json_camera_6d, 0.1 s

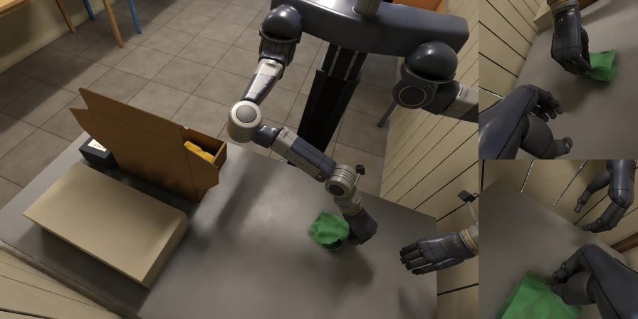R 359 226 830, -3 58 81, 79 51 -34, 0, tips 14 44 124, 21 50 126, 2 49 126, -13 47 122, -27 49 109. L 492 268 742, -4 58 81, 99 -9 11, 40, tips 15 -19 124, 21 -74 126, 4 -74 126, -12 -75 122, -27 -77 109. Base. Camera 1642, 4 -59 -81
{"right": {"position": [0.359, 0.226, 0.830], "rotation": [0.611, -0.632, 0.477, 0.791, 0.511, -0.336], "gripper": 0.000, "thumb": [0.014, 0.044, 0.124], "index": [0.021, 0.050, 0.126], "middle": [0.002, 0.049, 0.126], "ring": [-0.013, 0.047, 0.122], "little": [-0.027, 0.049, 0.109]}, "left": {"position": [0.492, 0.268, 0.742], "rotation": [-0.143, -0.807, 0.573, 0.989, -0.094, 0.115], "gripper": 0.040, "thumb": [0.015, -0.019, 0.124], "index": [0.021, -0.074, 0.126], "middle": [0.004, -0.074, 0.126], "ring": [-0.012, -0.075, 0.122], "little": [-0.027, -0.077, 0.109]}, "base": [0.000, 0.000, 0.000]}

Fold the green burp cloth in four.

{"right": {"position": [0.358, 0.217, 0.820], "rotation": [0.611, -0.632, 0.476, 0.791, 0.511, -0.337], "gripper": 0.000, "thumb": [0.020, 0.078, 0.105], "index": [0.018, 0.029, 0.115], "middle": [0.005, 0.037, 0.119], "ring": [-0.013, 0.047, 0.122], "little": [-0.028, 0.049, 0.109]}, "left": {"position": [0.492, 0.268, 0.742], "rotation": [-0.143, -0.807, 0.572, 0.989, -0.094, 0.115], "gripper": 0.040, "thumb": [0.015, -0.019, 0.124], "index": [0.021, -0.074, 0.126], "middle": [0.004, -0.074, 0.126], "ring": [-0.012, -0.075, 0.122], "little": [-0.027, -0.077, 0.109]}, "base": [0.000, 0.000, 0.000]}
